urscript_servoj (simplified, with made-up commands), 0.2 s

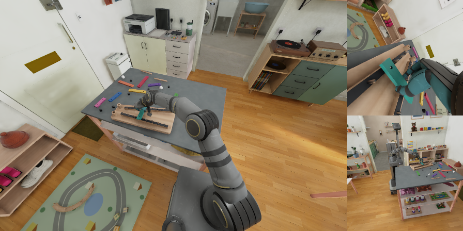R joints -35 55 25 61 2 30 -56, 437 510 74, 25 6 -97, -6 100 5, 14, tips 12 21 105, 13 57 106, 5 38 53. Torso joints 515. Base. Head 15 52. Camera 12 179 660, 59 16 -79, 26 -97 0
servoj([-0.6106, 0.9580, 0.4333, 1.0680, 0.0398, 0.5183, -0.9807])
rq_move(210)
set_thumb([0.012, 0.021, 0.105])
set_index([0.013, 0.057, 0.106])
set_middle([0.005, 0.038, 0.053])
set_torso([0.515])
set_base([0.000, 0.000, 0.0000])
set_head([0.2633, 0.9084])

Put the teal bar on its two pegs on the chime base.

servoj([-0.6091, 0.9716, 0.4348, 1.0716, 0.0388, 0.5030, -0.9865])
rq_move(255)
set_thumb([0.012, 0.027, 0.103])
set_index([0.013, 0.050, 0.104])
set_head([0.2610, 0.9077])
